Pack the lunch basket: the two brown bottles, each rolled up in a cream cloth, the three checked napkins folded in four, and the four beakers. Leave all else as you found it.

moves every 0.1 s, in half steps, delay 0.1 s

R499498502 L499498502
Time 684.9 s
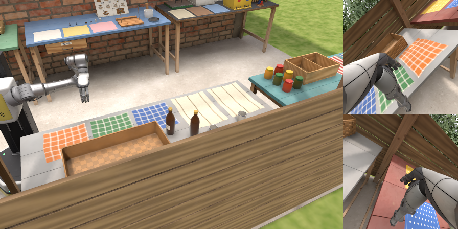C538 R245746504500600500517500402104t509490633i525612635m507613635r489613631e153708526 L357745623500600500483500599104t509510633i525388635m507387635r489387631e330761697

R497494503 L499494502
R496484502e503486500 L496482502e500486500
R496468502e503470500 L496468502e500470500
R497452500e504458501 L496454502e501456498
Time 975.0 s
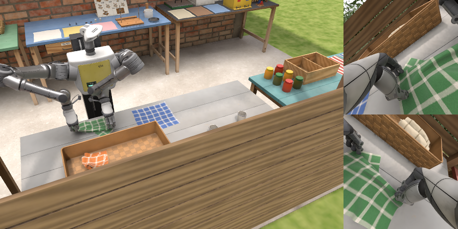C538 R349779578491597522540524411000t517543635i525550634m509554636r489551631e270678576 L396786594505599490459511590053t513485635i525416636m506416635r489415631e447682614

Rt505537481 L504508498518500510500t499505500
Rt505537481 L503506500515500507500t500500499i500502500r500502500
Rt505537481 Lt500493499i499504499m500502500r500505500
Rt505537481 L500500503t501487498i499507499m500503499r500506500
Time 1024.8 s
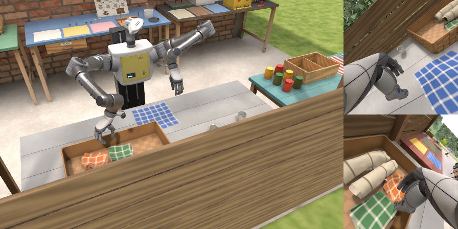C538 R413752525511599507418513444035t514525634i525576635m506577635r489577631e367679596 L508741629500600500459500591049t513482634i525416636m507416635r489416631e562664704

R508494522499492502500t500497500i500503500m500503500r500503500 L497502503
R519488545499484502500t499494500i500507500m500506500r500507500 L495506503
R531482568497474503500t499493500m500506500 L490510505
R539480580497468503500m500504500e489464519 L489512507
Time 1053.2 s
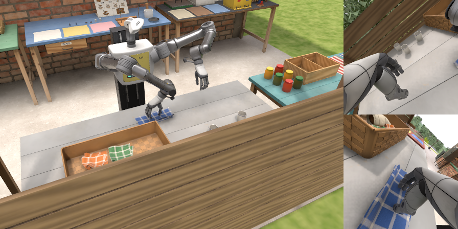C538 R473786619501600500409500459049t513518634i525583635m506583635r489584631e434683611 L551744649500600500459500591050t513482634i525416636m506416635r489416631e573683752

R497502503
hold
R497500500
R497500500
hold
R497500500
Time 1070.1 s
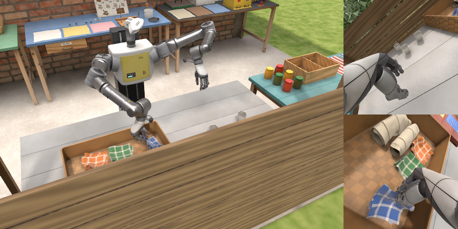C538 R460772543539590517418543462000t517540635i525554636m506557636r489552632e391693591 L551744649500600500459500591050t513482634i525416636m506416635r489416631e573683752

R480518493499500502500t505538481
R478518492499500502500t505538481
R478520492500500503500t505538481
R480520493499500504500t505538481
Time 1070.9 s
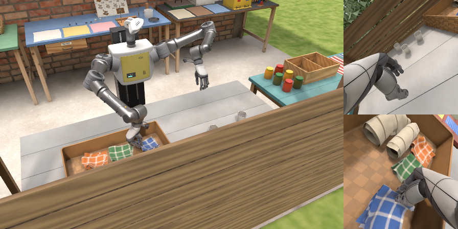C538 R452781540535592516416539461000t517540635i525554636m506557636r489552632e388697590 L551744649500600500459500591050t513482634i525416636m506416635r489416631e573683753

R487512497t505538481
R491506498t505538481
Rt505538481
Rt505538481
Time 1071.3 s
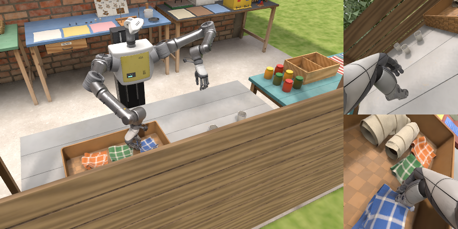C538 R451783539535593515416538461000t517540635i525554636m506557636r489552632e387698589 L551744649500600500459500591050t513482634i525416636m506416635r489416631e573683753

Rt505538481
Rt505538481i494478489
Rt504531485i496484492m500492495r500503500
R496496502499500502500t501511495i499501498m501505498r500512501e513498500
Rt498490499i499516500m500515499r500522500
R496496502500500503500t497484500i499519501m500513499r500518500
R496496502t497481501i499520500m500514500r500509499
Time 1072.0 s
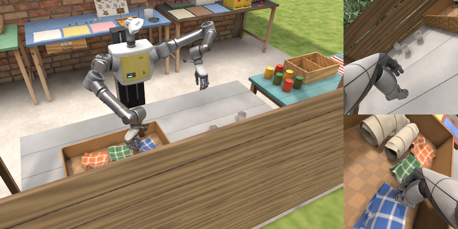C538 R450782539534593515416537461010t517539633i525563635m507567635r489568632e388697590 L551744649500600500459500591050t513482634i525416636m506416635r489416631e573683753

R497496500t498491500i499509499m500507500r500505500
R497496500499500502500i500502499
R497496500m500500501r500503500
R496496502499500502500t500501500
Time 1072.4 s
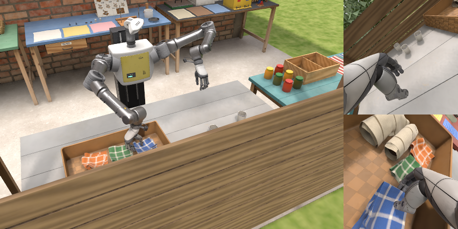C538 R450782539532594515415535461035t514525634i525576635m506576635r489575632e389697590 L551744649500600500459500591050t513482634i525416636m506416635r489416631e573683753

R496496502
R496496502499500502500
R497496500
R497496500
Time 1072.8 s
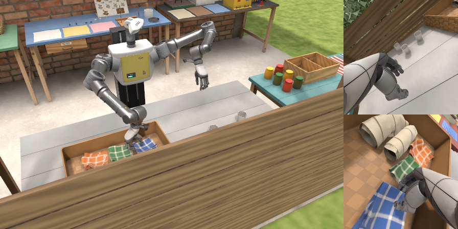C538 R450781539531594514415534461034t515526634i525576635m507576636r489576631e389696590 L551744649500600500459500591050t513482634i525416636m506416635r489416631e573683753

hold
R496498502500502500500
hold
hold
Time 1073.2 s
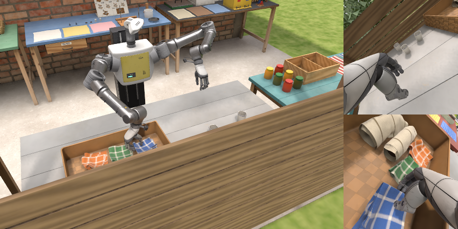C538 R450781539531594514414534462034t515526634i525576635m507576636r489576631e389696590 L551744649500600500459500591050t513482634i525416636m506416635r489416631e573683753

R497488500499500504500
R497474500498500509500
R497460500497498510500
R496454502495498512500
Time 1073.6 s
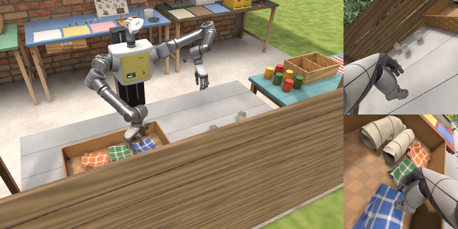C538 R449777539527596513413530461034t515526634i525576635m507576636r489576631e391693591 L551744649500600500459500591050t513482634i525416636m506416635r489416631e573683753

R497448500494498510500
R499450502494498510500
R502450504495494509500
R505450507497492510500
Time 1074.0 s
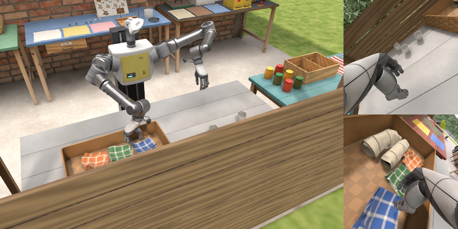C538 R449767539519598509412521458033t515526634i525575635m507576636r489576631e393687593 L551744649500600500459500591050t513482634i525416636m506416635r489416631e573683753

R508450506495488509500
R509450508496484507500
R511452509498482506500
R511452509497482503500
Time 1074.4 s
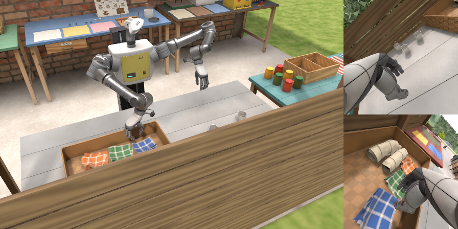C538 R451757540513599508416515448033t515526634i525575635m507576636r489576631e395681595 L551744649500600500459500591050t513482634i525416636m506416635r489416631e573683752

R509462508497484503500
R505472507499488502500
R503488505
hold
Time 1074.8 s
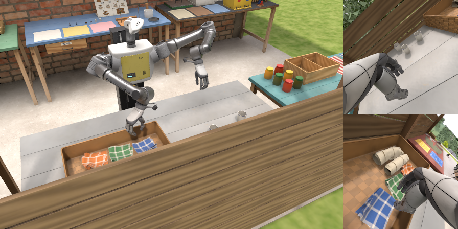C538 R453751541511599508420514441033t515526634i525575635m507576636r489576631e395678597 L551744649500600500459500591050t513482634i525416636m506416635r489416631e573683752

R499498502
hold
hold
B501505500
B503514500
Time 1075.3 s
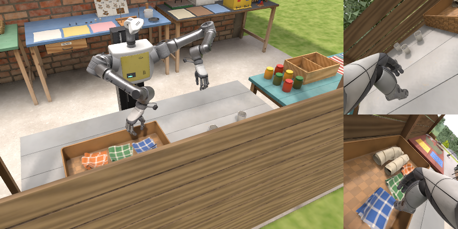C538 R453751541511599508420514441033t515526634i525575635m507576636r489576631e396678597 L552744649500600500459500591050t513482634i525416636m506416635r489416631e574683753

B506526500
B509536500
B511545500
B513552500
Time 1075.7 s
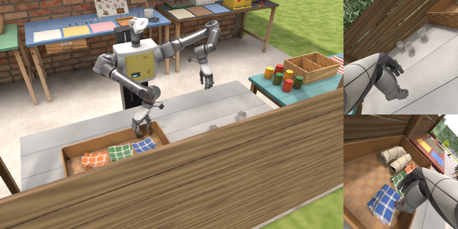C538 R467751544511599509420514441033t515526634i525575635m507576636r489576631e410678599 L565744651500600500459500591050t513482634i525416636m506416635r489416631e588683755

B514559500
B515564499
B516568499
B517570500
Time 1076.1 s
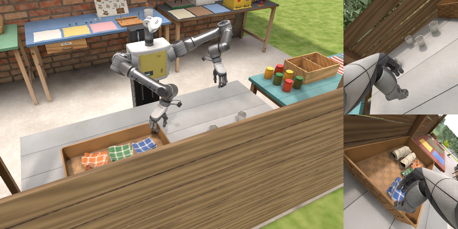C538 R493751549511599508420514441033t515526634i525575635m507576636r489576631e435678604 L591744656500600500459500591050t513482634i525416636m506416635r489416631e614683760

B516570500
B516567500
B515564500
B514558500
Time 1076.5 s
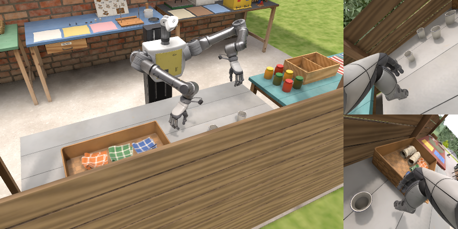C538 R521751554511599508420514441033t515526634i525575635m507576636r489576631e463678610 L620744662500600500459500591050t513482634i525416636m506416635r489416631e642683765

B512552500
B511544500
B509535500
B506525500
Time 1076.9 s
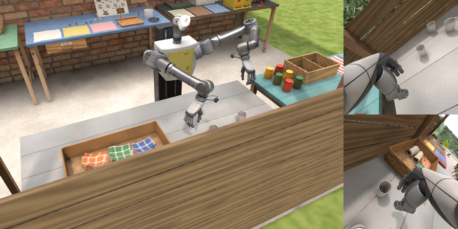C538 R540751558511599508420514441033t515526634i525575635m507576636r489576631e482678613 L639744665500600500459500591050t513482634i525416636m506416635r489416631e661683768

B503514500
hold
hold
hold
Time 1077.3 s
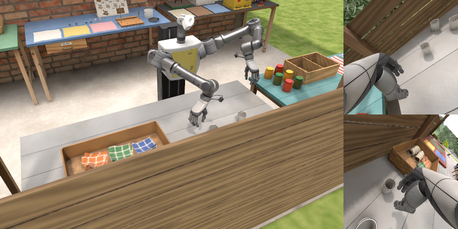C538 R543751558511599508420514441033t515526634i525575635m507576636r489576631e486678614 L642744666500600500459500591050t513482634i525416636m506416635r489416631e664683769

hold
hold
hold
hold
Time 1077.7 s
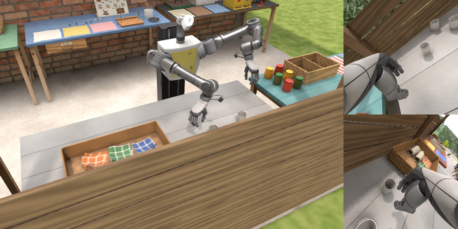C538 R544751558511599508420514441033t515526634i525575635m507576636r489576631e486678614 L642744666500600500459500591050t513482634i525416636m506416635r489416631e664683769

hold
R504496501499492502500t499496500i500504500m500504499r500504500 L492500491t500503500i500498500m500497500r500497500
R514494502497484503500t499493500i500507500m500507499r500507500 L488502477t499506500i500494500m500494500r500494500
R526492503495476503500t498490500i500510500m500510500r500510500 L484504463t499509500i500491500m500491500r500491500
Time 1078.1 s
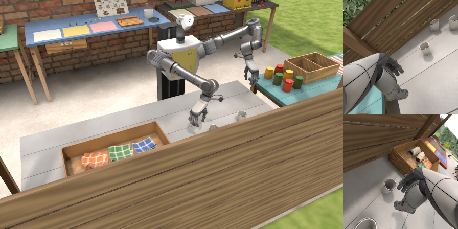C538 R545751558509599508423512437040t514523634i525579635m507579635r489580631e487677614 L641744663500600500459500591055t513485634i525414636m506413636r489413631e665682766

R529492503493470505500t498489500i500511500m500511500r500511500 L481506455t498510500i500489500m500490500r500490500
R531492503492466506500t498489500i500511500m500511500r500511500 L476506451t498511500i500489500m500489500r500489500
R534492503492466506500t498489500i500511500m500511500r500511500 L476506451t498510500i500491500m500490500r500490500
R536492501493466505500t498489500i500511500m500510500r500510500 L478506452r500494500
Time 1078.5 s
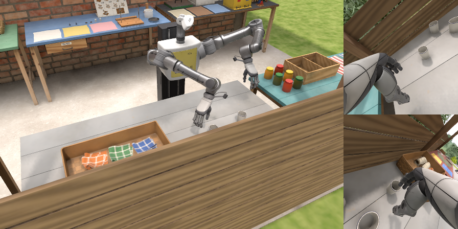C538 R552750558504600505439506421068t512509634i525593635m507594635r489594632e490676616 L637746653500600501459499591082t511498634i525400636m506400636r488399631e666680754

R536494501492466504500t498490500i500509500m500509500r500509500 L478508452
R537496500492466504500 L477506449
R537498500493466502500 L477506449
R538498498494466500500 L478506452e490492437
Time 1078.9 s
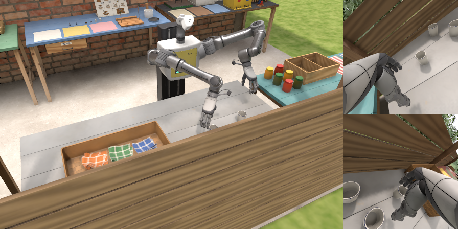C538 R560749558500600500460500408087t510499634i525602635m507602635r488603632e493675617 L633748643500600501459499591087t510501634i525398636m506397636r488397631e665679741

R538498498494466500500 L478506452
R540496499494466500500 L478506452
R538498498494466500500 L478506452
R539500497494466500500 L479506451
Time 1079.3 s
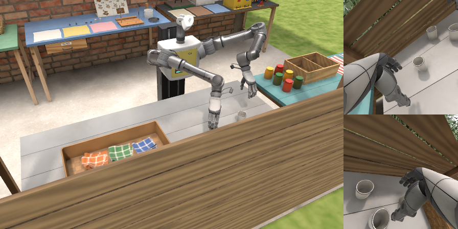C538 R568749557499600497484496401087t510499634i525602635m507602635r488603632e494676617 L629750633500600501459499591087t510501634i525398636m506397636r488397631e663678729

R542502496494466498500 L477506449
R544504495494464498500 L476506451
R545508493494464498500 L478506452498500499500
R545510493494466498500 L478506452
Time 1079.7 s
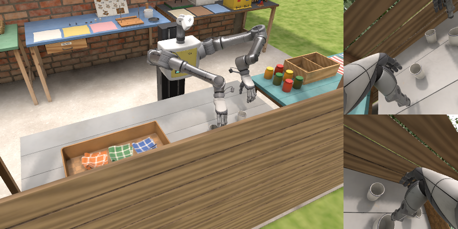C538 R578750556500600493509493401087t510499634i525602635m507602635r488603632e496679616 L625751622500600501459499591087t510501634i525398636m506397636r488397631e660678718

R546510492494466498500 L479508451
R546512489494466498500 L479506451
R545514491495466496500 L478506452e476502448
R536510494497474497500 L481504463e479504456
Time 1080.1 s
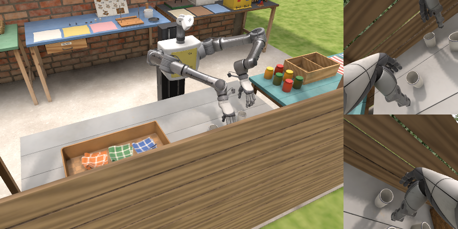C538 R588753553503599490533489406087t510499634i525602635m507602635r488603632e498685614 L621753612500600501459499591087t510501634i525398636m506397636r488397631e655679707

R525506495497482497500 L485502474e486506470
R513502498498490499500 L493500489
L497498497
hold
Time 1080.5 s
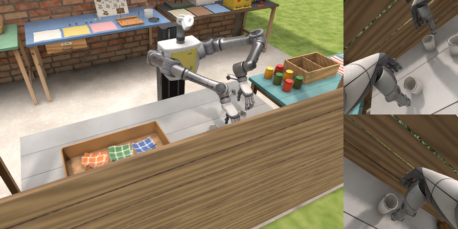C538 R592754552504599489541488410087t510499634i525602635m507602635r488603632e500688614 L620754608500600500459500591087t510501634i525398636m506397636r488397631e654680704

hold
R497508500 L497506497
R498518499 L496518492
R501532496500500497500 L498530487
R501538496 L498538487
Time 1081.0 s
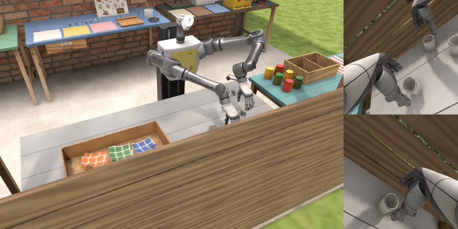C538 R592756552505599489541488410087t510499634i525602635m507602635r488603632e500690613 L619756607500600500459500591087t510501634i525398636m506397636r488397631e653681701

R498544496 L496542492
R500542497 L497544495
R498542499 L497544500497498500500
R499544502 L499544502
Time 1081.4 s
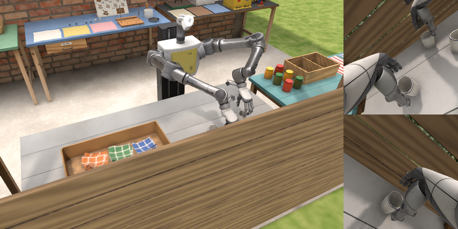C538 R593765551506599489541488409087t510499634i525602635m507602635r488603632e502695612 L619765605500600500459500591087t510501634i525398636m506397636r488397631e653686698

R499542502 L499544502
R499540502 L497542500
R497534500 L497532500
R499522502 L499522502
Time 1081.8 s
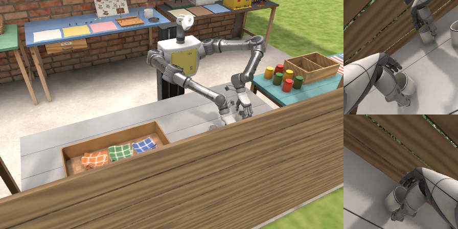C538 R593775551506599489541488409087t510499634i525602635m507602635r488603632e503700612 L619775605500600499458500591087t510501634i525398636m506397636r488397631e653690696

R497510503 L497510503
hold
hold
R497498500 L499498502
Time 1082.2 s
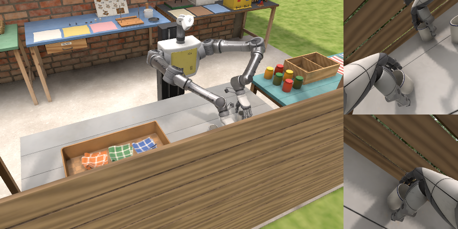C538 R593777551506599489541488410087t510499634i525602635m507602635r488603632e503700612 L619777605500600499458501591087t510501634i525398636m506397636r488397631e653691696

hold
Rt500501500i500497500m500498500r500499500 Lm500501500r500501500
Rt501504500i500494500m500495500r500496500 Lt500497500i500503500m500505500r500505500
Ri500494500m500495500
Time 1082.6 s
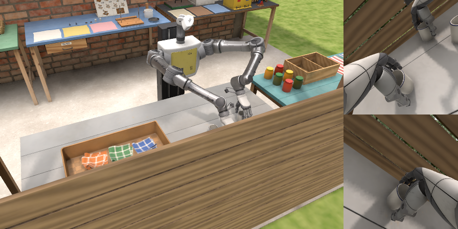C538 R593777550506599489541488410085t510500634i525600635m507601635r488602632e503701612 L619777605500600499458501591087t510501634i525398636m506398636r488397631e653691696

Rt501504500i500494500m500495500r500496500 Lm500505500r500505500
Rt501504500i500494500m500495500r500496500 Lt500498500i500503500m500505500r500505500
Rt501504500i500494500m500495500r500496500 Lt500498500m500505500r500505500
Rt501504500i500494500m500495500r500496500 Lt500498500i500503500m500505500r500505500
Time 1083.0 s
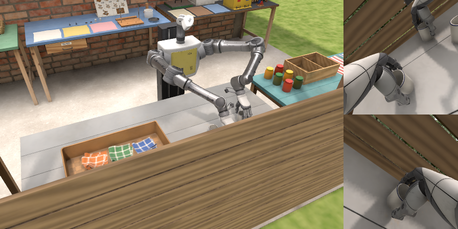C538 R593777550506599489541488410072t511505634i525592635m507594635r489597632e503701612 L619777605500600499458501591078t511497634i525402636m506405636r489405631e653691696

Rt501504500i500494500m500495500r500495500 Lt500498500i500503500m500505500r500505500
Rt501504500i500495500m500495500r500495500 Lt500498500m500505500r500505500
Rt501505500i500495500m500495500r500495500 Lt500498500i500503500m500505500r500505500
Rt501505500i500495500m500495500r500495500 Lt500498500i500503500m500505500r500505500
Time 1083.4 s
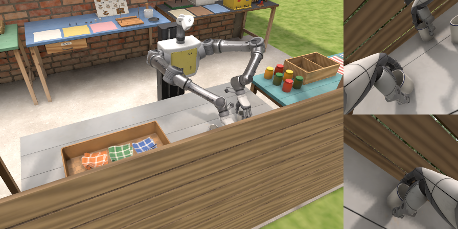C538 R593777550506599489541488410061t512510634i525585635m507588635r489591632e503701612 L619777605500600499458501591071t511495634i525405636m506411636r489411631e653691696

Rt501505500i500495500m500495500r500495500 Lt500498500i500503500m500505500r500505500
Rt501505500i500495500m500495500r500495500 Lt500497500i500503500m500506500r500505500
Rt500499500i500499500m500501500r500495500 Li500503500m500506500r500505500
Rt500505500i499499500m500499500r500493500 Lt500497500i500503500m500506500r500505500
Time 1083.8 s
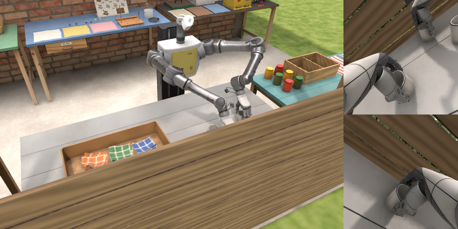C538 R593777550506599489541488410053t512513634i525580635m507584635r489585632e503701612 L619777605500600499458501591063t512492634i525409636m506417636r489417631e653691696

Rt501510499i499497499m500498499 Lt501497500i500504500m500506500r500505500
Rt501513499i499495499m500496499 Lt501497500i500504500m500506500r500505500
Rt500511499i500494499 Lt500501500i500505500m500501500r500505500
Rt500512499i500493499m500495499r500497500 Li500505499m500500499r500505500
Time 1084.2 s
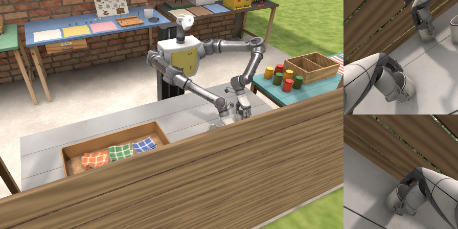C538 R593777550506599489541488410052t513515634i525581635m507585635r489579632e503701612 L619777605500600499458501591057t512491634i525414636m506423636r489424631e653691696

Rt500512499 Li500506500r500505500
Rt500512499 Li500505500r500505500
Rt500513498r500497499 Li500505500r500505500
Rt500513498 Li500506500r500501500
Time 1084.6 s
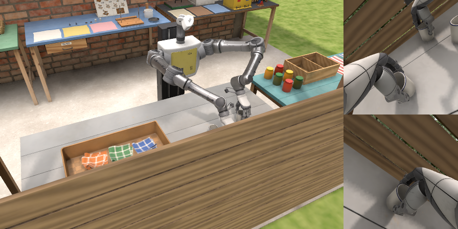C538 R593777550506599489541488410051t513515634i525580635m507584635r489578632e503701612 L619777605500600499458501591055t512492634i525421636m506422635r489429632e653691696

Rt500513499 Li500506500
Rt500513499r500498500 Li500505500
Rt500513499 Li500506500
Rt500513499 Lt500498500i500501500
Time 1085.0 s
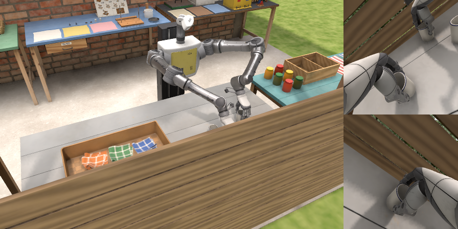C538 R593777550506599489541488410051t513515634i525580635m507584635r488578632e503701612 L619777605500600499458501591052t511493634i525427636m506422635r489429632e653691696

Rt500513499 Lt500493500i500502499m500501500r500501499
Rt500513499 Lt501488499i499504498m500503499r500502499
Rt500513498 Lt501486499i499506498
Rt500513498 Lt500488499i499507498
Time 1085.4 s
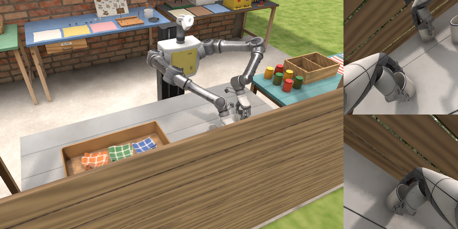C538 R593777550506599489541488410051t513515634i525580635m507584635r488578632e503701612 L619777605500600499458501591049t512491634i525428635m506423635r489430631e653691696

Rt500513498 Lt501486499i499509498m500505499
Rt500512499 Lt501487499
Rt500512499 Lt500487499
Rt500512499 Lt500486499
R497494503t500513499 L497496500t500486499
R497480503t500513499 L497484500t500486499
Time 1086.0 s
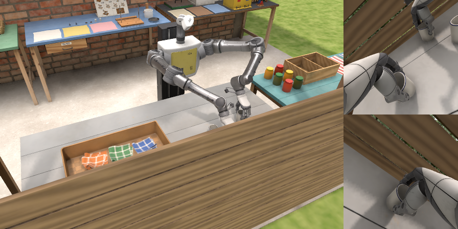C538 R593777550506599489541488410051t513515634i525580635m507584635r488578632e503701612 L619777605500600499458501591048t512491634i525428635m506424635r489430631e653691696

R497460503t500513499 L499466502t500486499
R496436502499500502500t500513499e500472506 L497448503501502498500t500486499e495474506
R493420502t500513499e498464506 L497436503t500486499
R484414497t500513498 L499430502500504500500t500486499
